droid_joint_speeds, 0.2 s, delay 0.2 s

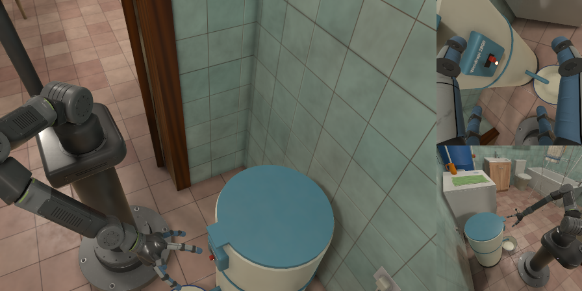R joints -42 -67 -133 116 55 4 38, 149 -485 677, 62 -36 -70, -61 35 -72, 150, tips 0 -86 147, 86 0 147, 0 86 147, -86 0 147. Camera 41 -925 1691, 33 59 -74, 87 -49 0

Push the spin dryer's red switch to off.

[-0.15, -0.18, -0.17, -0.33, -0.17, 0.32, 0.04, 0.00, 0.000, 0.000, 0.000, 0.000, 0.000, 0.000, 0.000, 0.000, 0.000, 0.000, 0.000, 0.000]
